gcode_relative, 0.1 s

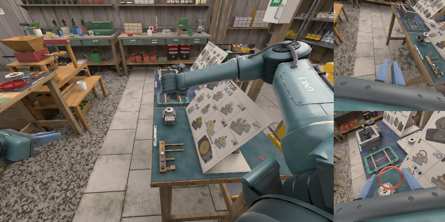R 590 -371 181, 59 -55 -59, -68 -73 0, 64. L 531 127 193, 58 -58 -57, -71 -71 0, 12. Base. Camera 105 -42 512, 69 -39 -61, -49 -87 0

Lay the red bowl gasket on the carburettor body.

T1 G91 G1 X6.1 Y8.9 Z-17.3 A0.1 B0.2 C-1.7 S60.9
